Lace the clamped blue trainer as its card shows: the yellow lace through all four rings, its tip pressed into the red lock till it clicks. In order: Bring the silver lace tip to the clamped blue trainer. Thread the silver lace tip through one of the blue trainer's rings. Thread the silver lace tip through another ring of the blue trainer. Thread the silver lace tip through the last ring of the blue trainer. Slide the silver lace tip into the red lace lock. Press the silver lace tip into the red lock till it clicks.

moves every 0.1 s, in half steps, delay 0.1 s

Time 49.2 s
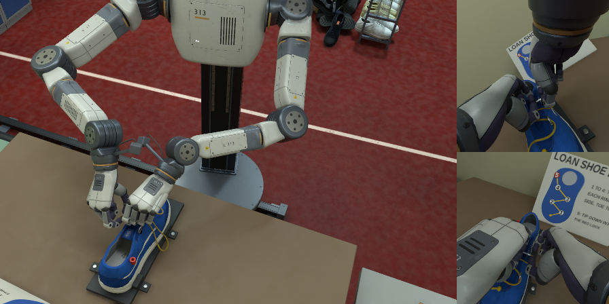C549 R443739401537592485461501408004t517533606i518561608m506544574r490540566l478539559e386699498 L450739398467589468541544579000t518463606i519449608m507455563r490459557l478459551e550719469

R504466491491496504500 L522478484500500522500r500498499l500499499
R507468485487494505500 L511474486499502535500
R509476485487494505500 L505474487499502535500
R506484489491494504500 L504480491498502528500
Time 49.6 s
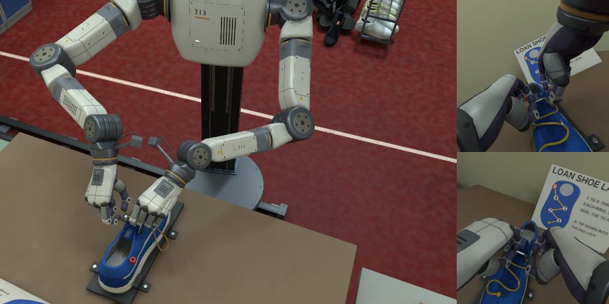C549 R444733399535592480464494407004t517533606i518561608m506544574r490540566l479539560e386697498 L453735395453582468534550579000t518462606i519449608m507455563r490457556l478458551e555721470

R503492495 L501488494499500516500
L500498498
R500500500
hold
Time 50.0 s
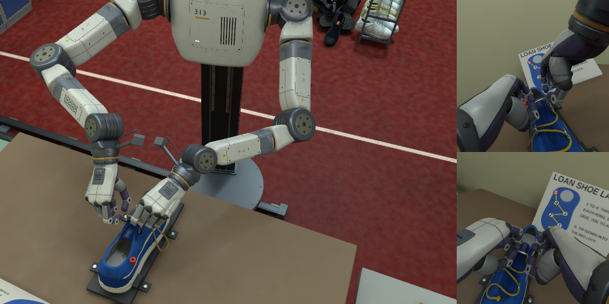C549 R445731398534592479466491406004t517533606i518561608m506544574r490540566l479539560e386697497 L453732394445577468530554579000t518462606i519449608m507455563r490457556l478458551e557724471

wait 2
R504502499501504506500
R509502496504506513500
R518504493508510522500
R522504492509510528500
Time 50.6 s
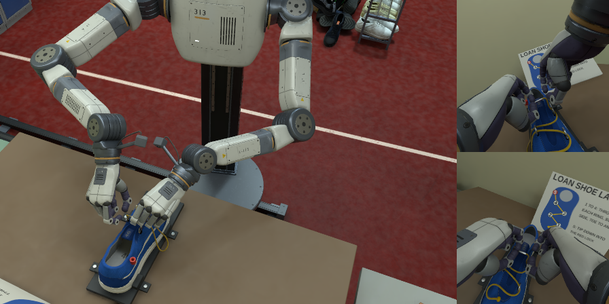C549 R445731397530593479464491407004t517533606i518561608m506544574r490540566l479539560e387696496 L453733394445577468530554579000t518462606i519449608m507455563r490457556l478458550e556724471

R524508493507508524500
R518508493505506515500
R509506498
R502502500
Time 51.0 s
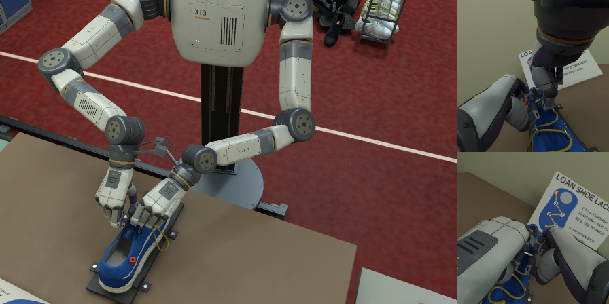C549 R448733396516597482461490409004t517533606i518561608m506544574r490540566l479539560e395694489 L453733394445577468529554579000t518462606i519449608m507455563r490457556l478458550e556724471

R500500500
Rt500505500i500495500
hold
Ri500495500
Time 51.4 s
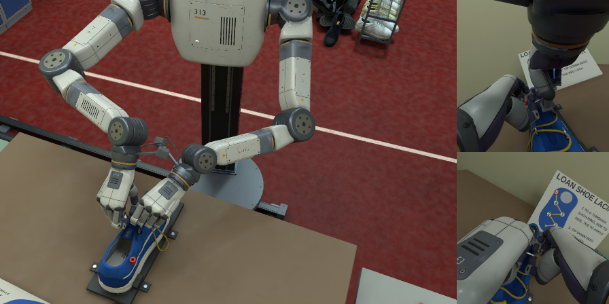C549 R449733396514598483460490409003t517534606i518560608m506544574r490540566l479539560e395694489 L453733394445577468530554579000t518462606i519449608m507455563r490457556l478458551e556724471

Rt500497500i500495500
Ri500495500
Ri501495499
Ri501495499
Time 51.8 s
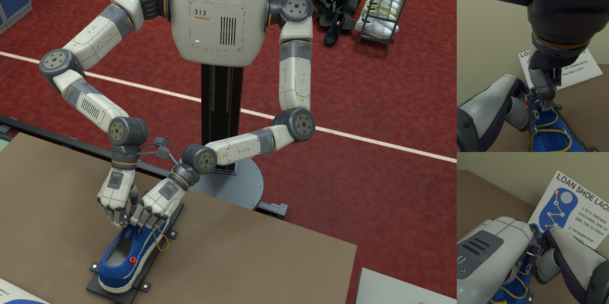C549 R449733396514598483460490409000t517534607i519554608m506544574r490540566l479539560e395694489 L453733394445577468529554579000t518462606i519449608m507455563r490457556l478458550e556724471

Ri501495499
Rt500503499i500499499l500500499
Rt501505497i501498497m500500498r500501498l500500498
Rt501509496i501494496m500500497r500500497l500500497 Lt501495498i501505497
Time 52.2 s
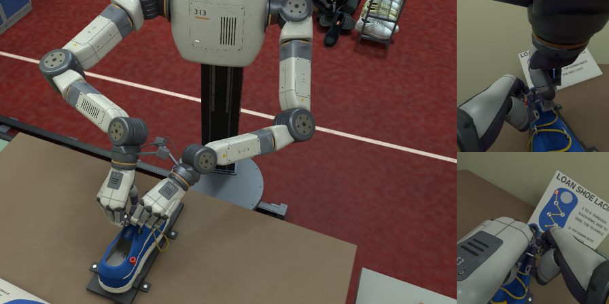C549 R449733396514598483460490409000t517533607i520550608m506544574r490540566l479539560e395694489 L453733394445577468530554579000t517462606i519449608m507455563r490457556l478458550e556724471

Rm500500497 Lt500498499i500502499
Rm500500497r500500497l501500497 Lt500501500i500499500
Rm500500497r500500497 Lt500503500i500497500
Rm500500497l501501498 Lt500505500i499494500
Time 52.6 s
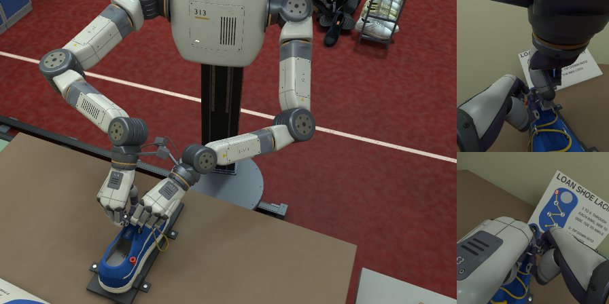C549 R449733396514598483460490409000t518536606i519550607m506544571r491540563l479539557e395694489 L453733394445577468529554579000t518462606i519449608m507455563r490457556l478458551e556724471

Rm500500497r499500497l500500498 Lt500508500i499491500m500501505r500502504l500502504
Lm500501506r500501503l500501503
Rm500500497r500501497l500500498 Lt500502500m499500506r500502506l501502505
Lt500497500m499500506r500500504l501501502
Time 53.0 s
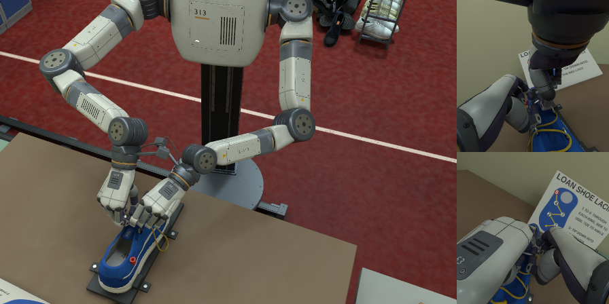C549 R449733396514598483460490409000t517536606i519550607m506544567r490540559l479540554e395694489 L453733394445577468529554579007t518470606i518440608m507456567r490458559l478459553e556724471

Rm500500497l500501498 L504498499m500500505r500500504l500500502
L511498496m500501503r500500502l500500502
Rm500501498r499501499l500501499 L516498493m500500502r500500502
L516498493500500502500r500500502l500500502
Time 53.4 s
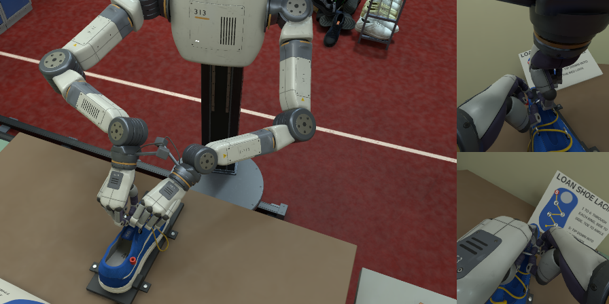C549 R449733396514598483460490409000t517536606i519550607m507544563r491541557l479541551e395694489 L454732393445577468530554579005t518468606i518438608m506456573r490459563l478460556e557724471

R500500498499498506500 L516496489498498508500
R497500493499496514500r500502499l500501500 L519496486497494516500r500501501l500500501
R498500489497492526500 L525504478497490524500r500501501l501500501
R496502487498490530500 L527512477496488528500
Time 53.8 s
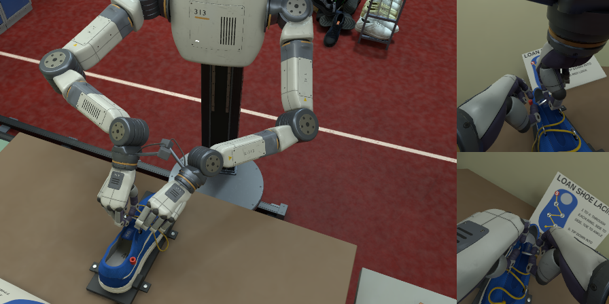C549 R448733395511598483462488408000t517536606i519550607m507545562r490542556l478541551e396694488 L457731391442574466526556579005t518467606i518438608m506456574r490459565l478460558e559725472

R500512490499492526500 L522524482498492522500l501501501
R502518492499494516500 L510528492e496520518
R503516496498498508500 L500520498e499506506
Le500502502
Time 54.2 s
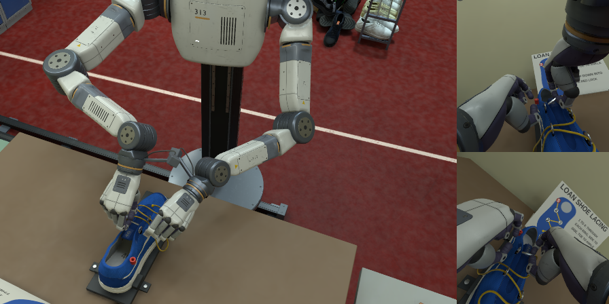C549 R448734393496598482469482407000t517536606i519550607m507545562r490543556l478542551e399692485 L461734388434565463514559579005t518467606i518438608m506456574r490460566l479461559e558732477

L500502502
hold
hold
R500500500497504495500 L498500500
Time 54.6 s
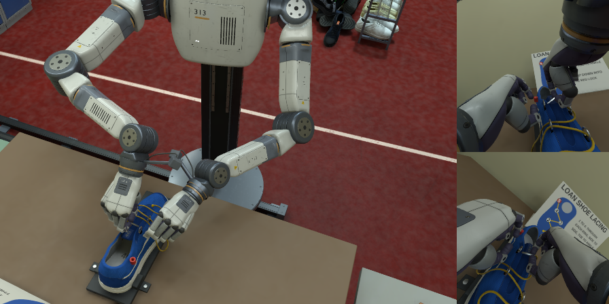C549 R448736393494598482470481407000t517536606i519550607m507545562r490543556l478542551e399693485 L460736388434565463514559579005t518467606i518438608m506456574r490460566l479461560e558732478

R500500500492510488500 L494504501500502502500
R500502500489514482500 L489506502
R502504500488516479500 L489508504499502504500
R509506498491512484500 L489506506501504504500
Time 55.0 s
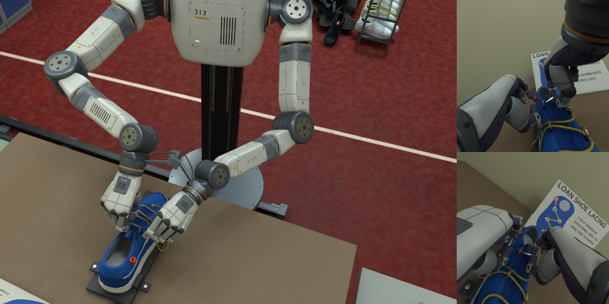C549 R448736393499598478464479409000t517536606i519550607m507545562r490543556l478542551e399694486 L460737388433564463514560579005t518467606i518438608m506456574r490460566l479461560e558732478

R517506495 L489508506501504506500
R522506492 L489506504
R520506494 L491506502499502504500
R511502496 L496502501500502502500
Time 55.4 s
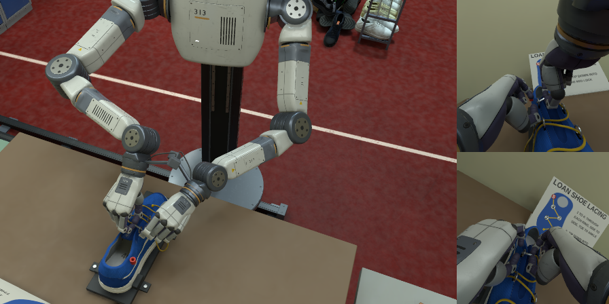C549 R451737392505596474457478412000t517536606i519550607m507545562r490543556l478542551e400697486 L457738389430562464513560579005t518467606i518438608m506456574r490460566l479461560e556733479

hold
hold
Lt500496500i500505500
hold
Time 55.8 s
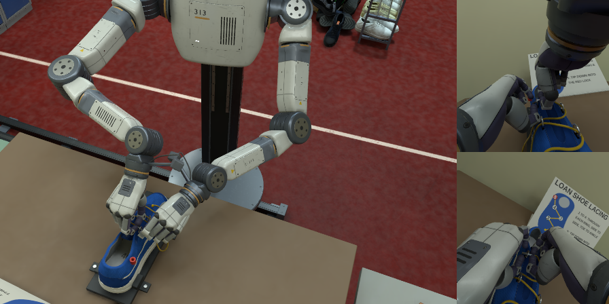C549 R452737391505596474457478412000t517536606i519550607m507545562r490543556l478542551e401697485 L457738389430562465514560579004t518467606i518438608m506456574r490460566l479461560e556733479

Li501505500
Lt500498500i501506499
Lt500503500
Lt500504500i500505499
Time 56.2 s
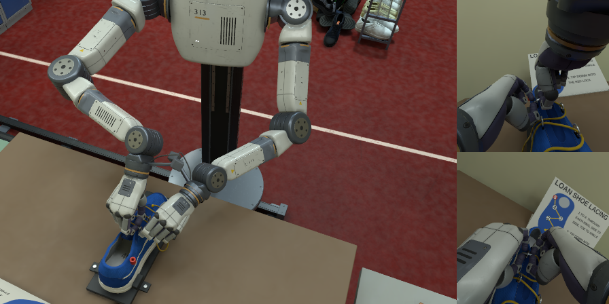C549 R452737391505596474457478412000t517536606i519550607m507545562r490543556l478542551e401697485 L457738389430562465514560579000t518463606i519445608m506456574r490460566l479461560e556733479

Lt500502500i500501500
Lt500497499i500501499m500500499r500500499l500500499
Lt500495498i500502498m500500497r500500497l500500498
Lt501495498i501504498l500500497
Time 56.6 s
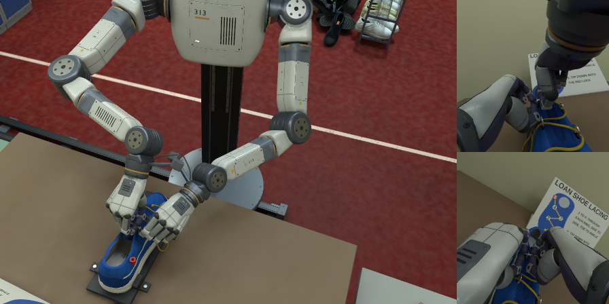C549 R452737391505596474457478412000t517536606i519550607m507545562r490543556l478542551e401697485 L457738389430562465514560579000t518465606i519448608m506456574r490460566l479461559e556733479

Lt500497499i500503499m500500497r500500497
R502500500t501505498i501498497m500500502r500499502l500499501 Lm500500497r500500497l500499498
Rt501500500i499505500m500499507r500499503l501499503 Lt500496499i500504499m500500497r500500497l501499498
Rt500497500i498510500m500499508r500498508l501498507 Lt501495498i501504498m500500497r500500497l501499498
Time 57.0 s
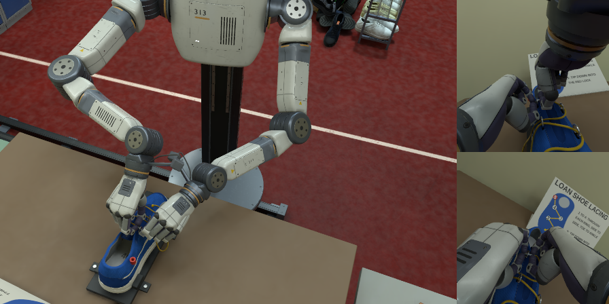C549 R452737391505596474457478412000t517536606i520550607m507545563r490543556l478542551e401697485 L457738389430562465514560579000t518463606i519449607m506456570r490460562l479461556e556733479

R500500500t500497501i498510501m500500506r500499505l501498506 Lt501494498i501505497m500500497l500499498
Rt500497501m500501504 Lt501493497i502506496m500500497r500499498l500500498
Ri500502500m500500502r500500502l500500502 Li501506496m500500497r500499498l500500498
Rm500500502l500500502 L509502498l500499498
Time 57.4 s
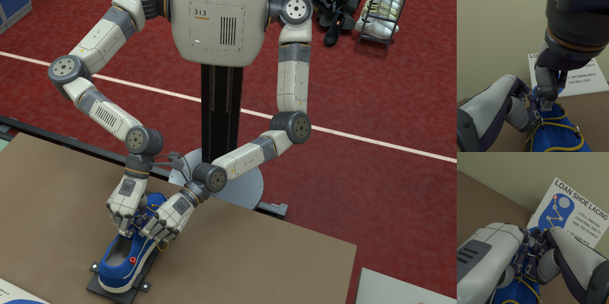C549 R452737391505596474457478412005t517533607i518561608m507544571r490541563l479539558e401697485 L457738389430562465514560579000t518462606i521449608m506456566r491460559l479460553e556733479

Rt500501500r500500502 L517504495i499507495m500499498r499499498
Rm500500502 L529506489500500498500t501497498i501505497
Rr500499501 L533504488497500493500t501498499i501503498m500499500r499498499
R498494500m500499501r500499501 L538496485493500482500i501504498m500500502r500499501l500500501
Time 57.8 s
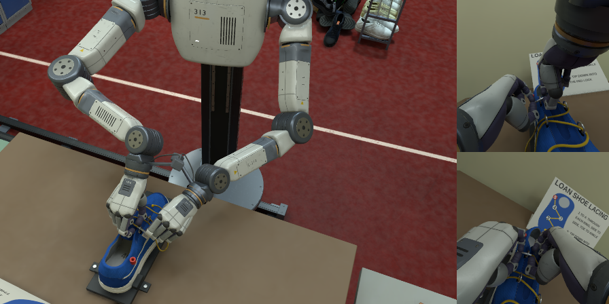C549 R452737392505596474457478412005t517533607i518561608m507544573r490541565l478539560e401697485 L459739388430562465514560579000t518462606i519449608m507455563r490458557l478459552e558733478

R498486502 L537488487489500471500r500500502
R496474501 L540480486487500463500m500501502l501501502
R498468502498500498500 L539482487487500461500t500497499
R502462498497496493500 L548482483490500467500e546448473
